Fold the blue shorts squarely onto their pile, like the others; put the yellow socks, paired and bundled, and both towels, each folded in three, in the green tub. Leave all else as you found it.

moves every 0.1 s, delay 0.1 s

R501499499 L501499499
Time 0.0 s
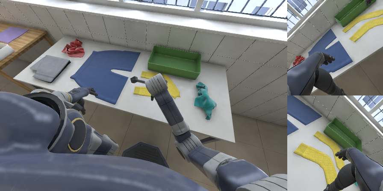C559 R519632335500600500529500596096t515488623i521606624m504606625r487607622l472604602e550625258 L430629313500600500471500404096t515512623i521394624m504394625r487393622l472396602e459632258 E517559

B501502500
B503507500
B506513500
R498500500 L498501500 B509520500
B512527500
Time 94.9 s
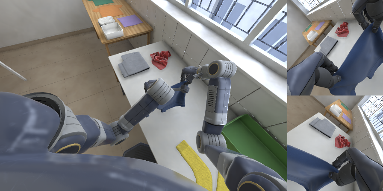C559 R561625344500600500467500594005t517531624i523551626m507550626r487548622l473549609e571622261 L517625323500600500508500400003t516466625i521447627m501450627r487452622l473451609e470629273 E517559

R499480499e500479501 L499480499e500480500
R500480499e500479501 L499480499e500480500
R500481499e500480500 L499481499e499480500
R500485499e500481498 L499485499e497481498
R499490499e500487499 L499490498e497487497
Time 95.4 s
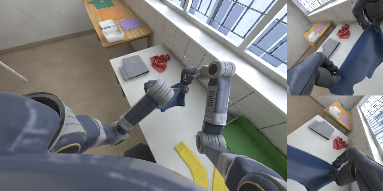C559 R561625344500600500467500594005t517531624i523551626m507550626r487548622l473549609e571622261 L517625323500600500508500400003t516466625i521447627m501450627r487452622l473451609e470629273 E517559

hold
hold
R500498499
hold
hold
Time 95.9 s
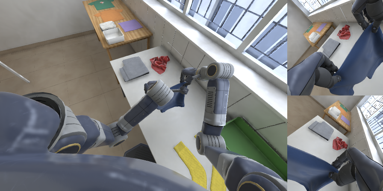C559 R561627344500600500467500594005t517531624i523551626m507550626r487548622l473549609e571623260 L517627323500600500508500400003t516466625i521447627m501450627r487452622l473451609e469630272 E517559

hold
hold
hold
hold
hold
hold
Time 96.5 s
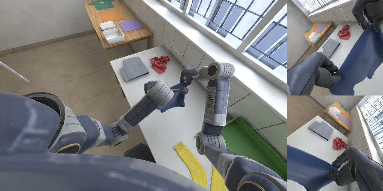C559 R561627344500600500467500594005t517531624i523551626m507550626r487548622l473549609e571623260 L517627323500600500508500400003t516466625i521447627m501450627r487452622l473451609e469630272 E517559

B500501500
B501504498
L499499499 B502509495
L498499500 B503514492
B505519490
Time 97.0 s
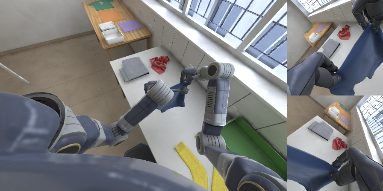C559 R561627344500600500467500594005t517531624i523551626m507550626r487548622l473549609e570623260 L517627323500600500508500400003t516466625i521447626m501450627r487452622l473451609e469630272 E517559

B506524488
B507529485
B508533482
B509537480
B510542478
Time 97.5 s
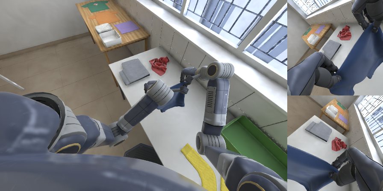C559 R561627344500600500467500594005t517531624i523551626m507550626r487548622l473549609e572623260 L517627323500600500508500400003t516466625i521447627m501450627r487452622l473451609e470630271 E517559

B512546476
B513549473
B513552472
Rt503536485 B514556470
B515559468
